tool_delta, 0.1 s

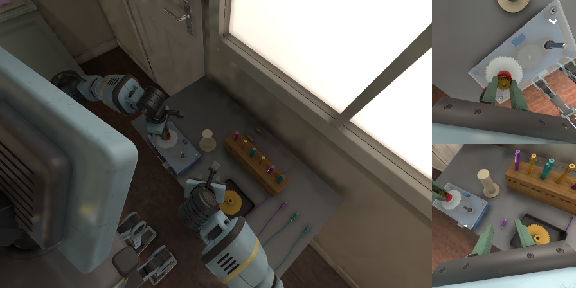R -13 643 187, 9 81 58, 99 0 -16, 45. L -201 713 399, -1 100 0, -17 0 -99, 25. Base. Camera 1574, 1 90 44, 100 -2 0

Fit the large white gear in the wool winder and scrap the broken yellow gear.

R500500501 L501500501499501555475 B500500500
